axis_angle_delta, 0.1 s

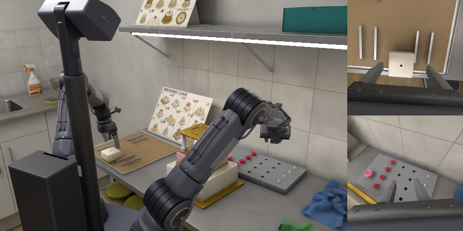R 674 -357 207, 71 19 -68, 25 -97 0, 41. L 535 406 109, 17 -6 -98, -32 -95 0, 102. Base. Camera -572 -590 749, 82 47 -33, 48 -87 -3

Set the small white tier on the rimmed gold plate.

right position: 0.0 0.0 0.0
left position: 0.0 1.1 -1.7; rotation: -0.11 0.14 0.98 0.5
base: 0.0 0.0 0.0
